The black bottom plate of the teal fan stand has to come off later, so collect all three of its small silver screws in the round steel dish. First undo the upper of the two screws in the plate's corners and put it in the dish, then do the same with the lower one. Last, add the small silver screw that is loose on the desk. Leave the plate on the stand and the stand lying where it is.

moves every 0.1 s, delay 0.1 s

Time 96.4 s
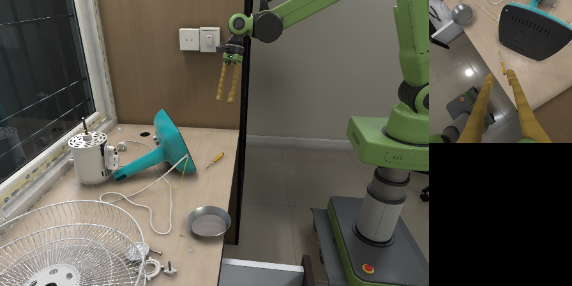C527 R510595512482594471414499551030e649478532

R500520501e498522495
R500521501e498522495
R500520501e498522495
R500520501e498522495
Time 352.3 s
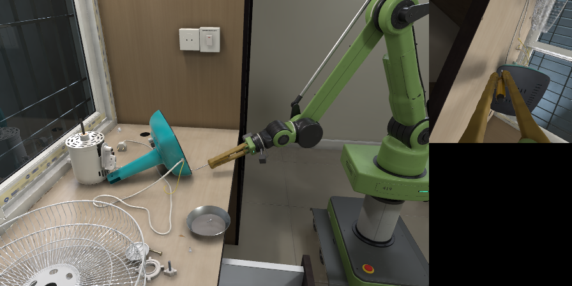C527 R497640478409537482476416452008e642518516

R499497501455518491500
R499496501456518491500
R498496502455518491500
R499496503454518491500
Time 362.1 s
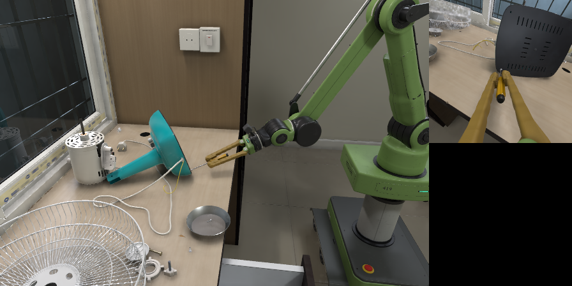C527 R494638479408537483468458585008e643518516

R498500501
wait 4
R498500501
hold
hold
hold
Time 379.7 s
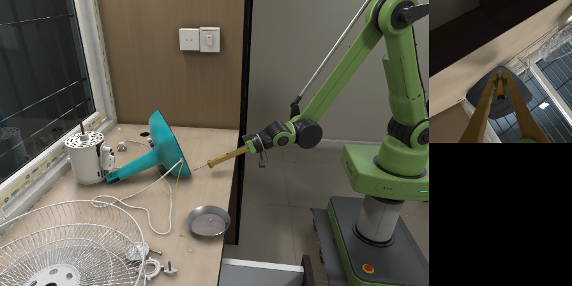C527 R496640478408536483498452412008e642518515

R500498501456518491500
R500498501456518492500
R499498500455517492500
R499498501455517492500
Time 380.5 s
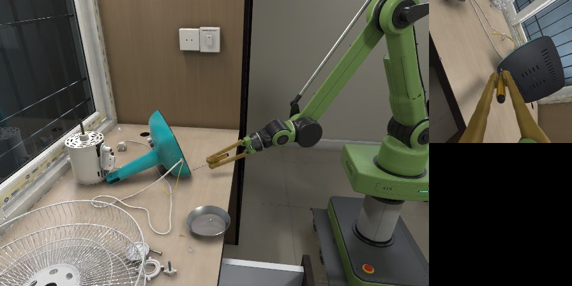C527 R495639478408536483460413530008e643518515

R500498503454518492500
R499499504457517492500
R500499503473511494500
R499499501489504498500
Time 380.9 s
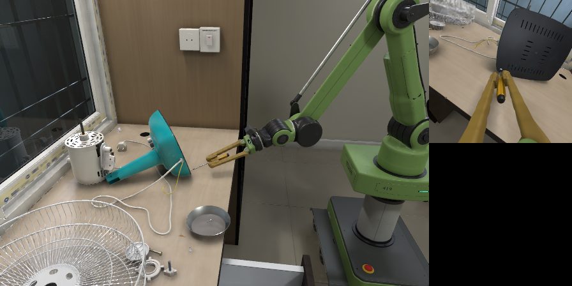C527 R495638479408536483467454583008e643517515

R500499501
hold
hold
R499499502
R497499501
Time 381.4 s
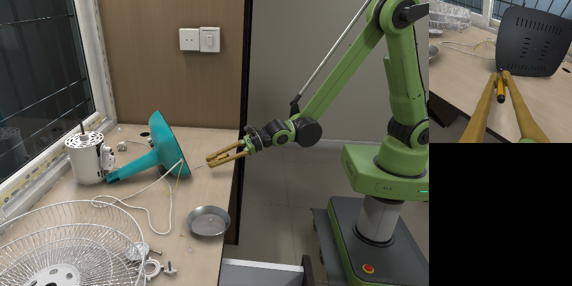C527 R495638479408536483468458585008e643518515

R496500501
hold
R498500501
hold
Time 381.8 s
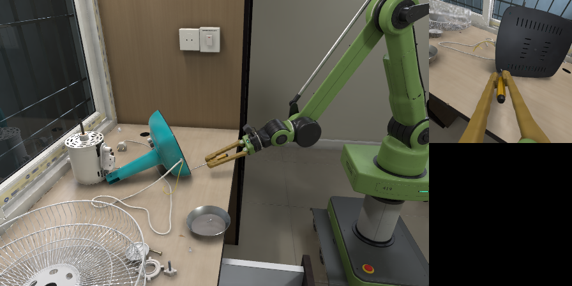C527 R494638478408536483468458585008e642518515

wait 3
R500500502
R501499502
R501499502
R501500502
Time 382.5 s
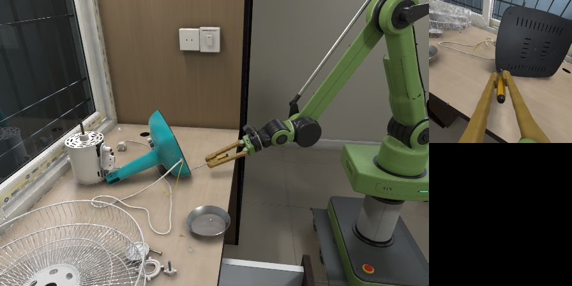C527 R494638478408536483468458585008e643518515

hold
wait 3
R499500502
R498500502
R497500501
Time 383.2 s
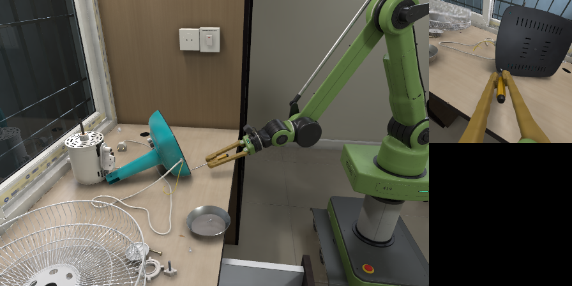C527 R494638479408536483468458585008e642518515

R498500501
hold
hold
hold
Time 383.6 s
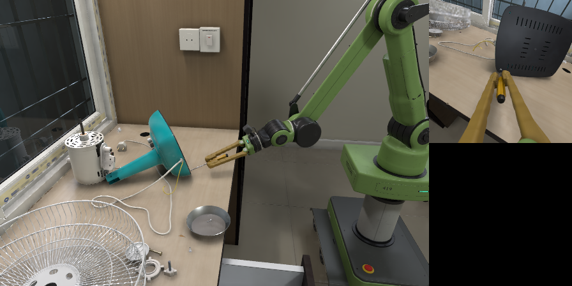C527 R494639479408536483468458585008e642518515

hold
R498501501519492503500
R498502500537485507500
R499502500545482508500
R499502500545482508500
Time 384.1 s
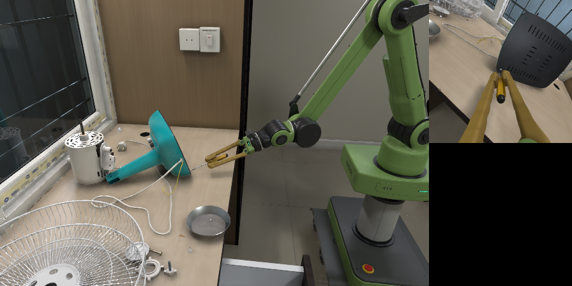C527 R494639478408536483462430561008e642518515

R499502501546482508500
R499502501546482509500
R499502501546482508500
R499502501545482508500
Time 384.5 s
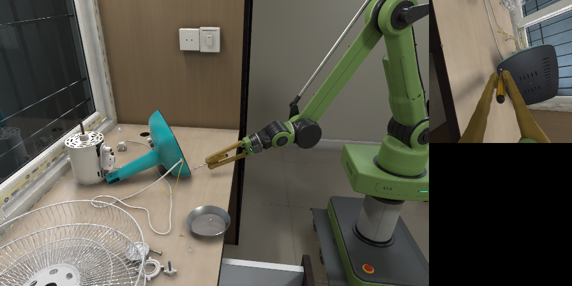C527 R495639478408535484465406494008e642518515

R499502501544482508500
R498501502531487505500
R498500502515494502500
R498500501
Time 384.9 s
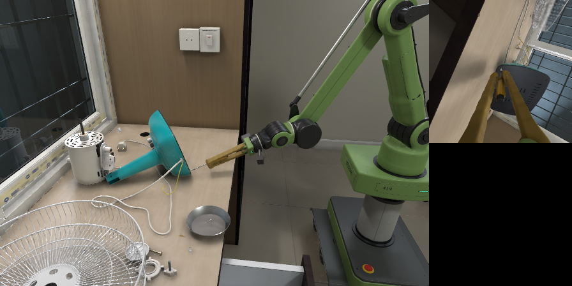C527 R495640479408536483479421443008e641518515

hold
hold
R498501502518492503500
R498501502536485507500
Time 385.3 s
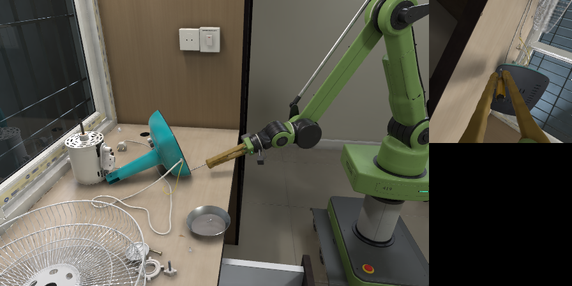C527 R495640479408536484480423439008e641518515

R498501503544482508500
R498501503545483508500
R498500503545482508500
R498500502545482509500
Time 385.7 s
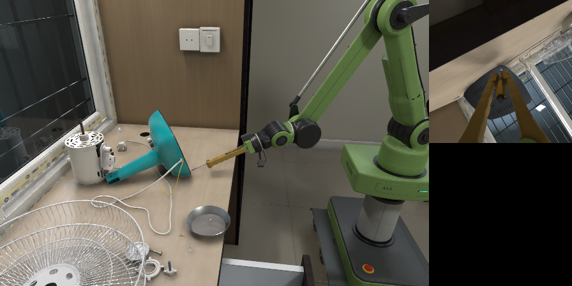C527 R495640479408536483507474404008e641518515

R499499502544482508500
R499499502544483509500
R499499503544482508500
R499499503544482508500
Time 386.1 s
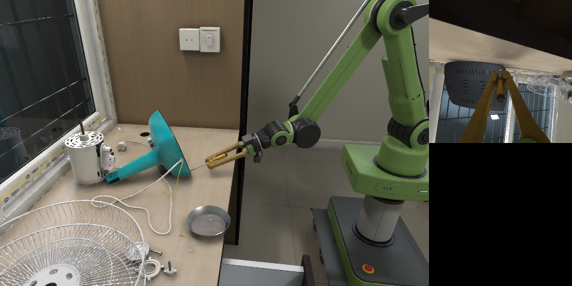C527 R494640480408536484531538413008e641519515

R499499502544482508500
R499498502543483509500
R499498502544483509500
R499498501544483508500
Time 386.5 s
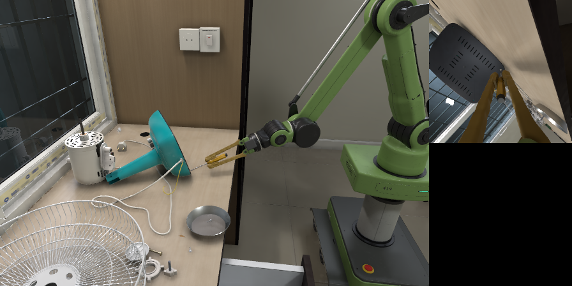C527 R494640480408536483540584463008e641518516

R499498501544482508500
R499498501544482509500
R499498501544482509500
R499498500545482509500
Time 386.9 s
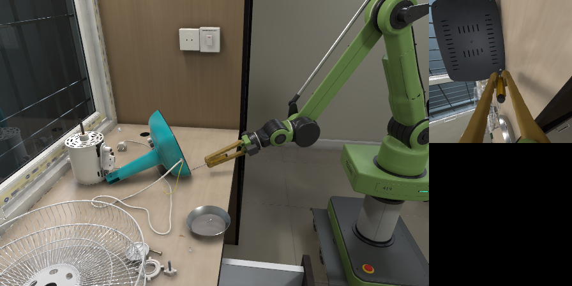C527 R494639480408536483530590531008e642518516

R499498500546481509500
R500499500546481509500
R500499500546481509500
R500499500545482509500
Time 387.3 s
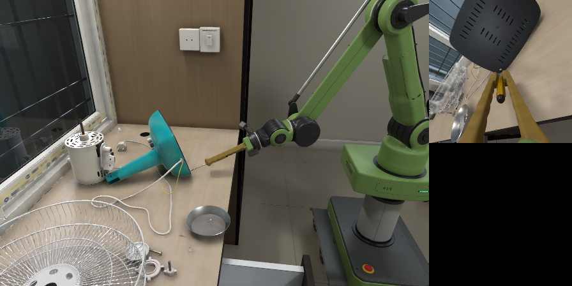C527 R494639479408536483504551586008e642518516

R500499500538484508500
R500499500521491505500
hold
hold
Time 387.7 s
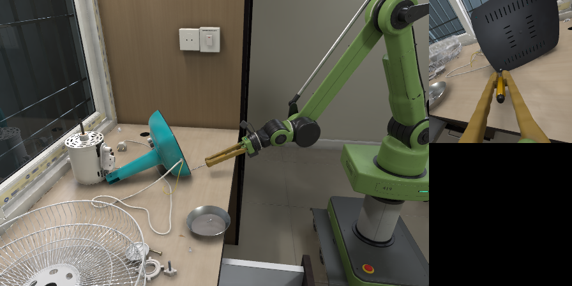C527 R494639479408536483485509599008e642518516

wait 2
R502498502
R504498503497501499500
R503498503481507496500
R500499503464514493500
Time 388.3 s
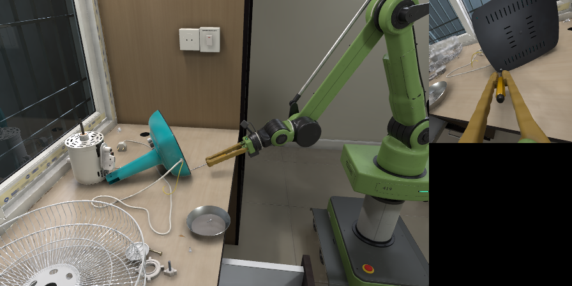C527 R495638479408536483486511598008e643518516

R498500503456517491500
R499500503454518491500
R500501503455518491500
R501501503455518491500
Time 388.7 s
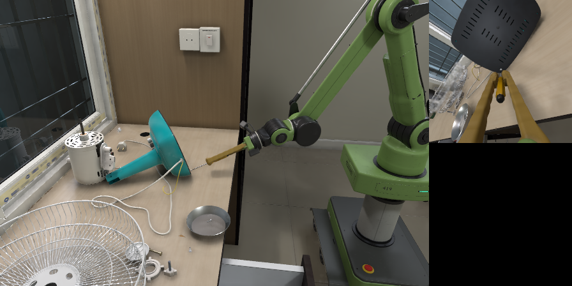C527 R494638480408536483511564576008e643518516

R500501503455518491500
R500501503455517491500
R501501502455517491500
R501501502456517492500
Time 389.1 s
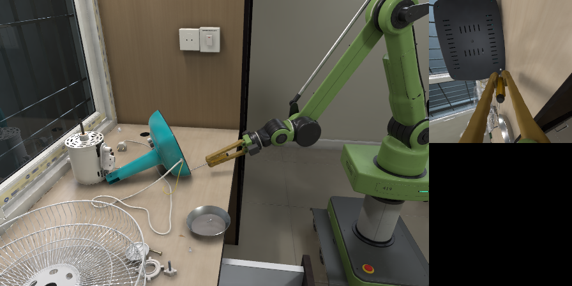C527 R495639480408536483534593516008e642518516

R501501501456518491500
R500502501456518491500
R501501501455517491500
R501501501455517492500
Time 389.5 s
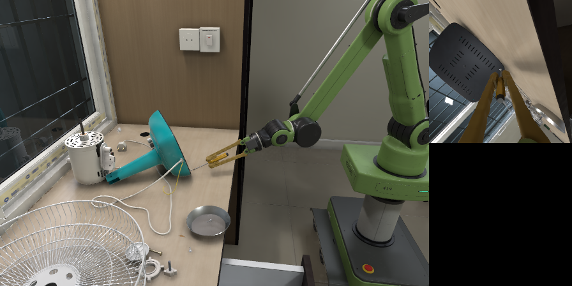C527 R495640480408536484539577449008e642518516

R501500500455517492500
R500500499456517491500
R500500500455517491500
R501500500455518491500
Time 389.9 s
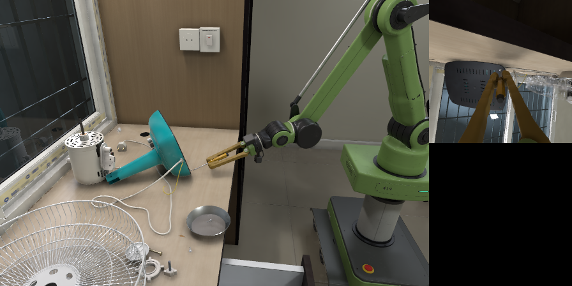C527 R495640480408536483526523406008e642518516

R500500500455518491500
R500499499456517491500
R500499500456517492500
R500498500455517492500
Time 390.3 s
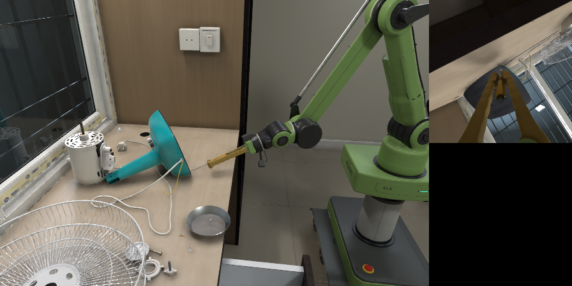C527 R495640479408536483500459409008e642518515

R499498500455517491500
R499498500456517491500
R500498501456518492500
R500498501456518492500
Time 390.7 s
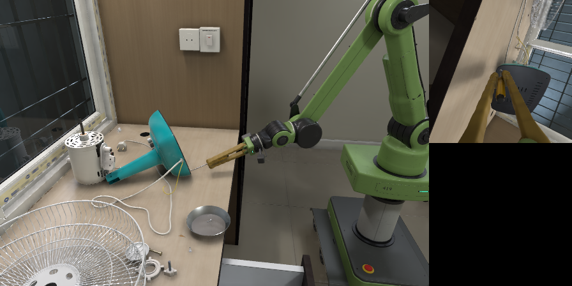C527 R495640478408536483474414456008e642518515

R500497501455517491500
R499497502456517491500
R499498503456517492500
R499498502455518492500
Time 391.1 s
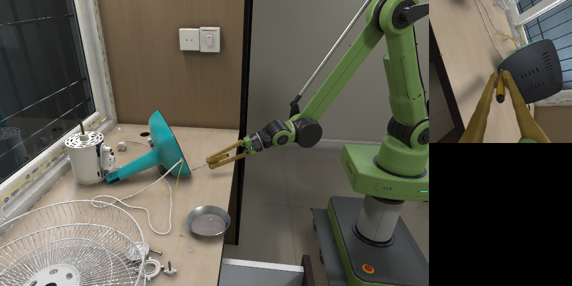C527 R495639478408536483460411524008e643518515

R499498503454518491500
R499498503458516492500
R499499503474510495500
R500499501
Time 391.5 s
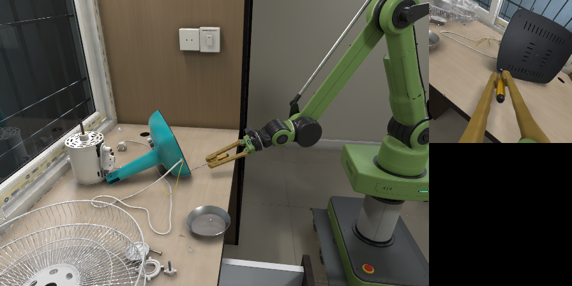C527 R495638478408536483466451580008e643518515

hold
R500499501500500500500
hold
hold
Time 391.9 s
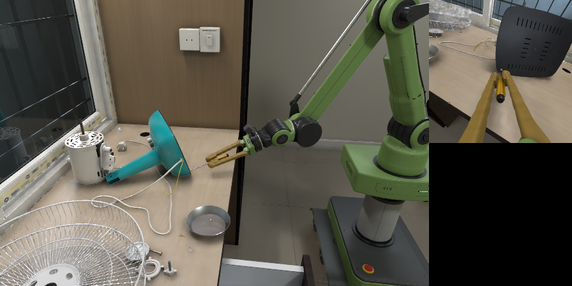C527 R495638478408536483468458585008e643518515

R500500502
R499500502
R497501502
R496501502
R497501501
hold
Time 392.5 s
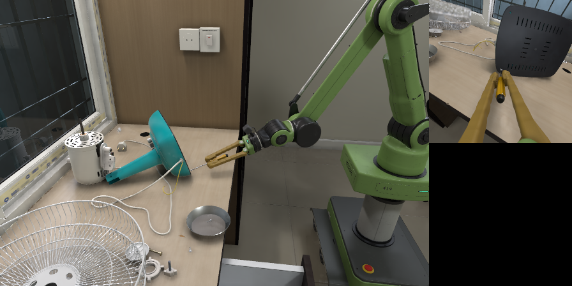C527 R494639478408536483468458585008e642518515

R497501501
hold
hold
hold
R497501501518493503500
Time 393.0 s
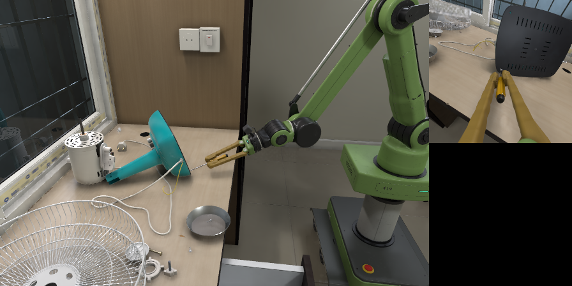C527 R494639478408536483468458585008e642518515

R497502500537485507500
R498502500545482508500
R498502501546482508500
R498502501546482509500
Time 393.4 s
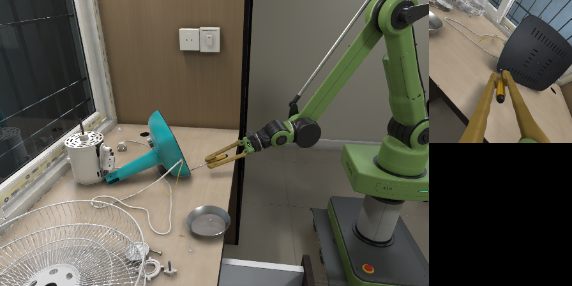C527 R494639478408536483461426554008e642518515

R498502501546481509500
R498502501546481509500
R498502502545482508500
R498502502545483508500
